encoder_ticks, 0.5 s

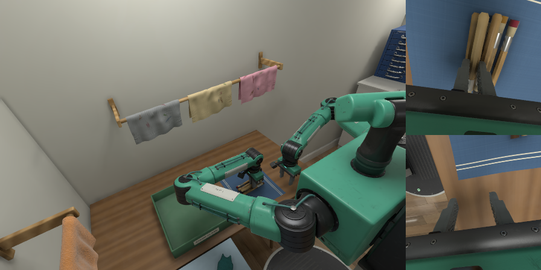R joints 84 30 -101 133 76 -83 15, 360 -71 855, 1 1 -100, 100 -2 1, 51. L joints 79 31 -98 117 75 -82 -3, 455 71 819, 1 0 -100, 100 -2 1, 13. Torso joints 591. Base. Camera -103 559 1730, 74 -32 -60, -48 -87 -13
3009,2390,899,3558,2917,1103,2222,51,2951,2397,933,3380,2902,1113,2010,13,591,0,0,2048

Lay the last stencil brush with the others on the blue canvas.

3009,2390,898,3556,2917,1104,2220,51,2951,2398,933,3383,2897,1113,2014,10,591,0,0,2048
